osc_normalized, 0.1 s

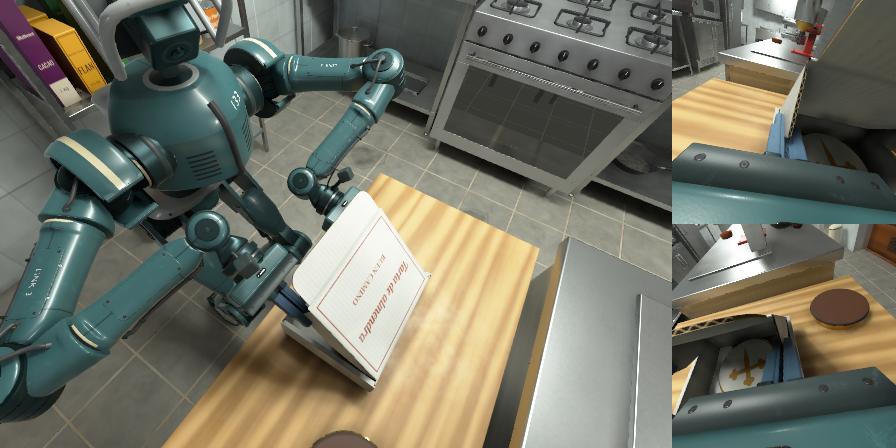R 479 -196 951, 88 -1 -47, -2 -100 -3, 2. L 512 36 921, 98 0 -19, 0 -100 1, 2. Base. Camera 589 -324 1458, -27 51 -82, 85 53 5

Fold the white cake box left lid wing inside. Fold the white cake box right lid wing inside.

[0.000, 0.000, 0.000, 0.000, 0.000, 0.000, 0.63, 0.000, 0.000, 0.000, 0.000, 0.000, 0.000, 0.94, 0.000, 0.000, 0.000]
